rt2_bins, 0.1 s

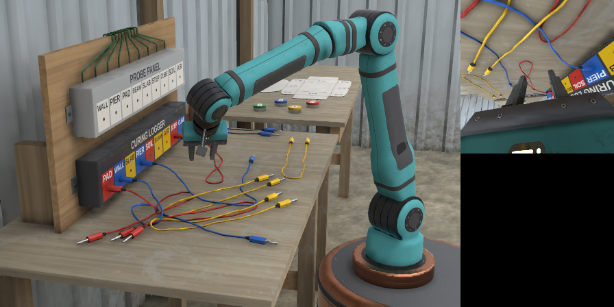R 660 252 115, 11 -60 -79, 99 16 1, 44. Camera 593 1914 637, 0 -95 -30, -100 1 -1

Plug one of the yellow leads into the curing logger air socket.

0 108 116 125 131 127 96 154
